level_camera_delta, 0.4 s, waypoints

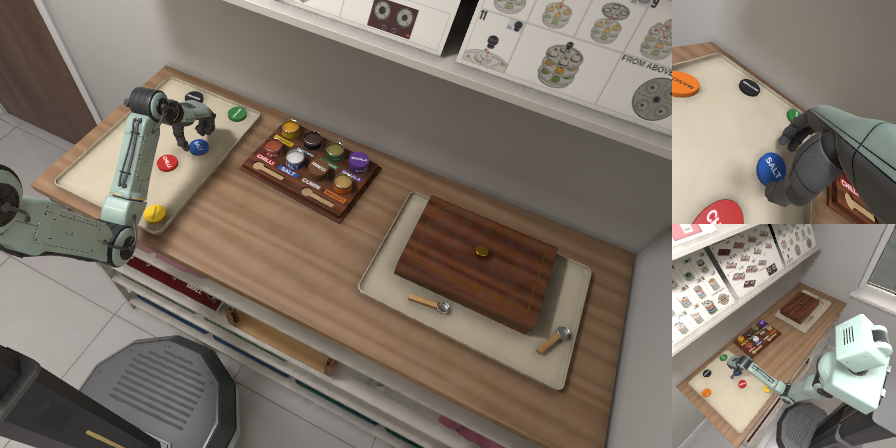R -358 1024 971, 0 100 0, 51 0 86, 64, tips 19 14 149, 31 98 150, 8 98 149, -13 48 80. Base. Camera 1075, 4 83 55, 100 -5 0

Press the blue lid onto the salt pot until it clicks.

R500512500500500500499t500500500i500501500m500500500r500500500 B500500500
